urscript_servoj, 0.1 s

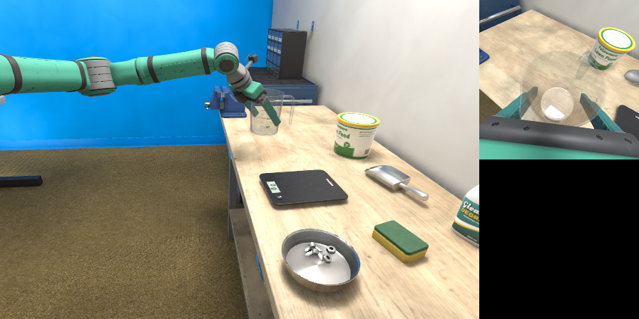R joints -70 78 77 81 -52 -69 141, 781 453 129, 56 30 -77, 47 -88 0, 109. Camera 532 -536 454, 14 89 -44, 99 -14 3
servoj([-1.2185, 1.3658, 1.3488, 1.4081, -0.9117, -1.1956, 2.4681])
rq_move(37)

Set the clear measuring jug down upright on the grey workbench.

servoj([-1.2115, 1.3685, 1.3375, 1.2655, -0.9481, -1.1212, 2.5759])
rq_move(57)
